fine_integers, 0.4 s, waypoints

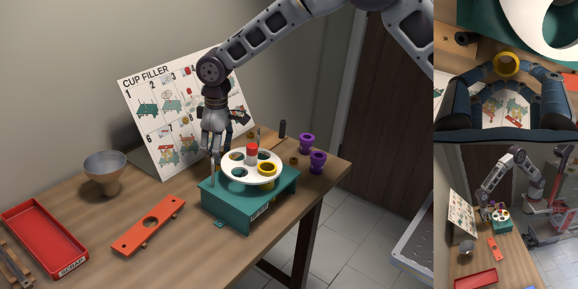R 876 217 79, 0 -1 -100, -36 93 -1, 40, tips 18 -27 147, 18 29 147, -18 8 142, -18 -9 142. Base. Camera 305 836 657, 57 -62 -55, -74 -68 -1
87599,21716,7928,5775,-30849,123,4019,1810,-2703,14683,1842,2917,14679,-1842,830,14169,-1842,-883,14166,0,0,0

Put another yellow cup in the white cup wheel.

87175,21912,16731,4657,-31072,113,2633,1810,-2203,14583,1842,2117,14579,-1842,2130,14569,-1842,-2092,14538,12,-1,0
